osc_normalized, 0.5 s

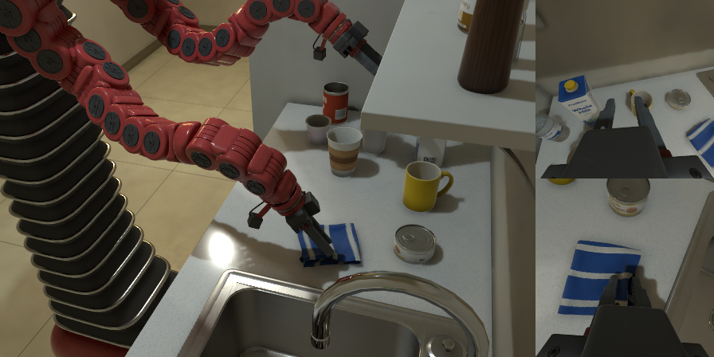R 767 -219 951, 49 20 -85, 38 -92 0, 21. L 825 97 1199, 80 -10 -59, -13 -99 0, 30. Camera 931 -994 1703, -28 76 -59, 95 32 -4

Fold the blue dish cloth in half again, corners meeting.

[-0.051, -0.062, 0.041, -0.014, 0.050, -0.317, 0.36, 0.000, -0.001, 0.000, 0.000, 0.000, 0.000, 0.25]
